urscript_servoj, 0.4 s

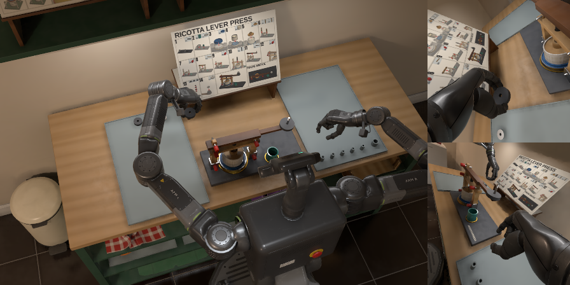R joints 88 103 -84 121 131 -48 -33, 353 -327 152, 1 37 -93, 76 60 25, 15, tips 15 26 124, 15 69 125, 7 43 74, -10 41 66, -22 39 60. L joints 100 28 -88 56 119 -72 -53, 620 128 160, 0 1 -100, -21 98 1, 38, tips 15 -20 124, 24 -73 125, 6 -73 125, -10 -42 57, -22 -41 52. Torso joints 230. Base. Camera -410 425 1708, 48 -19 -86, -35 -94 1
servoj([1.5389, 1.7964, -1.4695, 2.1125, 2.2828, -0.8317, -0.5753]) # right
rq_move(215) # right
set_thumb([0.015, 0.026, 0.124]) # right
set_index([0.015, 0.069, 0.125]) # right
set_middle([0.007, 0.043, 0.074]) # right
set_ring([-0.010, 0.041, 0.066]) # right
set_little([-0.022, 0.039, 0.060]) # right
servoj([1.7381, 0.4899, -1.5289, 0.9859, 2.0750, -1.2483, -0.9181]) # left
rq_move(154) # left
set_thumb([0.015, -0.020, 0.124]) # left
set_index([0.024, -0.073, 0.125]) # left
set_middle([0.006, -0.073, 0.125]) # left
set_ring([-0.010, -0.042, 0.057]) # left
set_little([-0.022, -0.041, 0.052]) # left
set_torso([0.230])
set_base([0.000, 0.000, 0.0000])

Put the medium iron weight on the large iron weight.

servoj([1.5383, 1.7965, -1.4694, 2.1140, 2.2816, -0.8306, -0.5741]) # right
set_thumb([0.016, 0.026, 0.124]) # right
set_index([0.015, 0.068, 0.125]) # right
set_little([-0.021, 0.039, 0.059]) # right
servoj([1.8526, 0.3508, -1.5200, 0.9741, 2.1147, -1.3197, -0.8402]) # left
rq_move(193) # left
set_thumb([0.017, -0.042, 0.119]) # left
set_index([0.023, -0.061, 0.123]) # left
set_middle([0.006, -0.062, 0.122]) # left
set_ring([-0.011, -0.042, 0.056]) # left
set_little([-0.022, -0.042, 0.051]) # left
set_base([0.000, 0.000, 0.0001])
